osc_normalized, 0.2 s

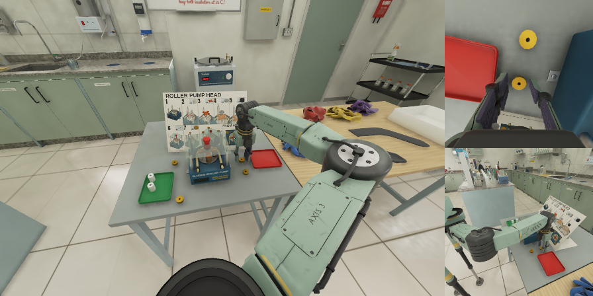R 737 -201 808, 0 0 -100, -12 99 0, 41. Base. Camera 240 -15 1311, 75 -13 -65, -18 -98 0

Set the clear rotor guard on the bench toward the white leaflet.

[0.000, 0.012, 0.235, -0.001, -0.001, -0.161, 0.26, 0.000, 0.000, 0.000]
